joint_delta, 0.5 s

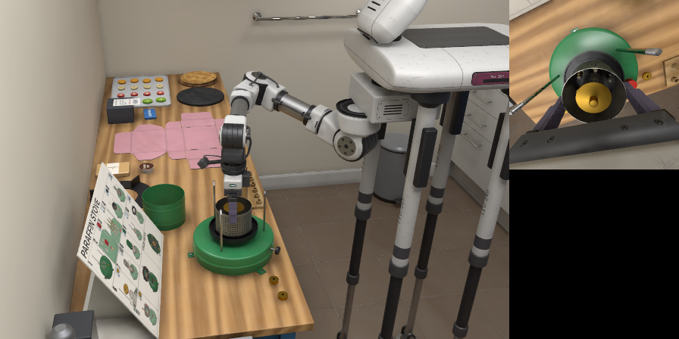R joints 48 104 -83 123 -75 89 -94, 620 105 929, 0 0 -100, -18 -98 0, 100. Torso joints 583. Base. Camera 802 1393 1768, -16 -86 -48, -98 18 1

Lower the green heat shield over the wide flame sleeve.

R500500500500500500500510 B500500500
